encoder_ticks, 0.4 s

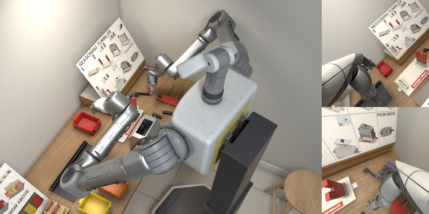R joints 55 64 -98 112 35 -47 134, 561 -256 115, -12 48 -87, 72 -57 -41, 44, tips 12 9 134, 17 92 136, 7 47 80, -11 43 71. L joints 39 37 -60 135 17 -105 80, 515 93 283, 0 0 -100, -100 0 0, 104, tips 9 10 133, 25 -112 135, 6 -113 135, -11 -113 131. Torso joints 887. Base. Camera -232 614 1499, 38 -47 -80, -78 -63 0
2674,2773,936,3319,2444,1509,3571,44,12,9,134,17,92,136,7,47,80,-11,43,71,2495,2469,1361,3580,2243,858,2954,104,9,10,133,25,-112,135,6,-113,135,-11,-113,131,887,0,0,2048

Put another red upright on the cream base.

2782,2659,870,3271,2669,1209,3610,44,12,10,134,17,93,136,7,47,80,-11,44,71,2495,2469,1362,3581,2244,857,2955,104,9,10,133,25,-112,135,6,-113,135,-11,-113,131,887,0,0,2048
